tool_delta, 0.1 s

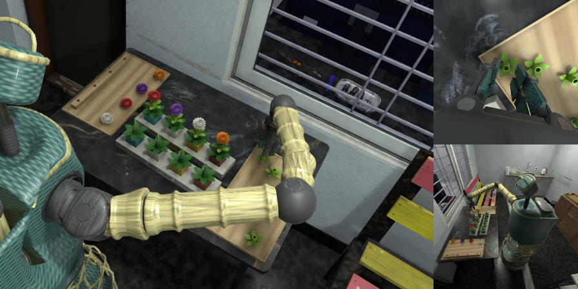R 392 1347 1087, -1 100 0, 25 0 -97, 32. Base. Camera 1428, 12 77 62, 99 -15 0

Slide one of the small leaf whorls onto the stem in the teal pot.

R500500506500500500500 B500500500
